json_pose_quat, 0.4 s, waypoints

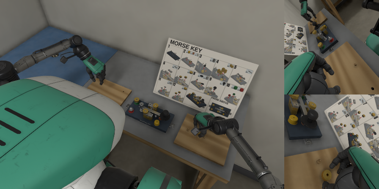R 486 -244 46, 0 0 -100, 78 63 0, 20, tips 15 22 125, 15 71 126, 6 43 74, -10 40 66, -21 39 59. L 502 301 93, 0 0 -100, 6 100 0, 15, tips 15 -25 124, 15 -68 126, 6 -43 74, -10 -40 66, -21 -39 59. Base. Camera -45 -220 849, 58 28 -77, 44 -90 1
{"right": {"position": [0.486, -0.244, 0.046], "rotation": [0.002, -0.432, -0.902, 0.002], "gripper": 0.020, "thumb": [0.015, 0.022, 0.125], "index": [0.015, 0.071, 0.126], "middle": [0.006, 0.043, 0.074], "ring": [-0.010, 0.040, 0.066], "little": [-0.021, 0.039, 0.059]}, "left": {"position": [0.502, 0.301, 0.093], "rotation": [0.001, -0.031, -1.000, -0.002], "gripper": 0.015, "thumb": [0.015, -0.025, 0.124], "index": [0.015, -0.068, 0.126], "middle": [0.006, -0.043, 0.074], "ring": [-0.010, -0.040, 0.066], "little": [-0.021, -0.039, 0.059]}, "base": [0.000, 0.000, 0.000]}

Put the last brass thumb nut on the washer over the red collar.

{"right": {"position": [0.489, -0.243, 0.036], "gripper": 0.019, "middle": [0.006, 0.044, 0.074], "ring": [-0.009, 0.040, 0.066]}, "left": {"position": [0.502, 0.300, 0.093], "ring": [-0.010, -0.040, 0.065]}}
